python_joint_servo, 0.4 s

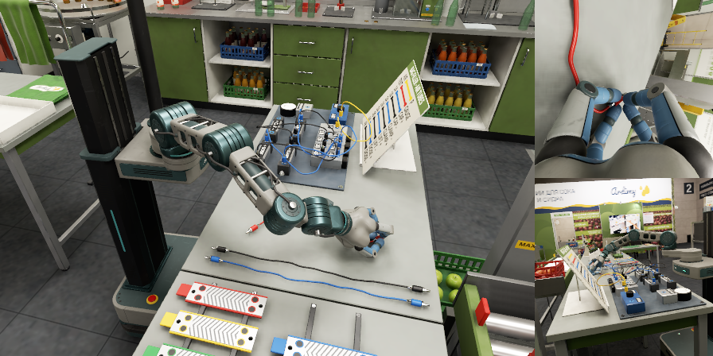R joints 58 -18 73 49 -59 22 12, 743 -282 873, 67 47 -57, 74 -34 58, 10, tips 0 -19 154, 11 0 150, 0 11 150, -19 0 154. Torso joints 568. Base. Camera 572 -1043 1584, -14 80 -59, 99 17 -1
arm.servo_j([1.006, -0.313, 1.272, 0.849, -1.024, 0.390, 0.207])
arm.gripper.move(0.010)
arm.move_thumb(0.000, -0.019, 0.154)
arm.move_index(0.011, 0.000, 0.150)
arm.move_middle(0.000, 0.011, 0.150)
arm.move_ring(-0.019, 0.000, 0.154)
torso.move(0.568)
base.move(0.000, 0.000, 0.000)

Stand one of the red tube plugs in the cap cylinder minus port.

arm.servo_j([1.009, -0.317, 1.228, 0.870, -1.031, 0.401, 0.229])
arm.gripper.move(0.000)
arm.move_thumb(0.000, -0.015, 0.154)
arm.move_index(0.013, 0.000, 0.152)
arm.move_middle(0.000, 0.012, 0.152)
arm.move_ring(-0.010, 0.000, 0.152)
